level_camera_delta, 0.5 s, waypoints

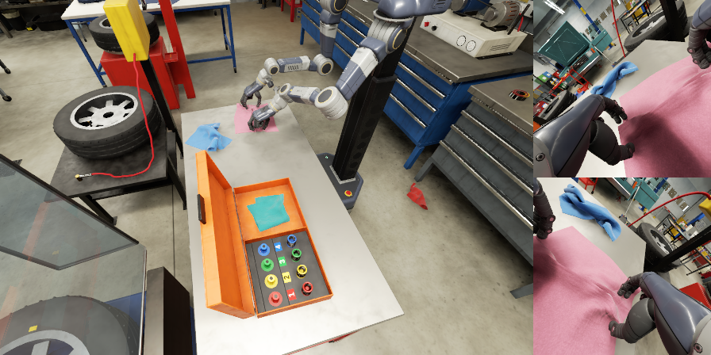R -91 802 1186, -2 100 -1, -98 -2 -21, 50, tips 16 14 123, 24 77 125, 7 81 125, -10 40 66, -21 39 60. L -52 797 988, -17 99 -3, 96 17 21, 43, tips 14 -15 123, 23 -73 125, 7 -73 125, -10 -40 66, -21 -39 60. Base. Camera 817, -1 77 63, 100 1 0

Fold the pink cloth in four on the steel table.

R503504501500500499509t500496501i500508500m500504500r500500500l500500500 L504502502500500499521t502513501i500492500m500492500r500500500l500500500 B500500500
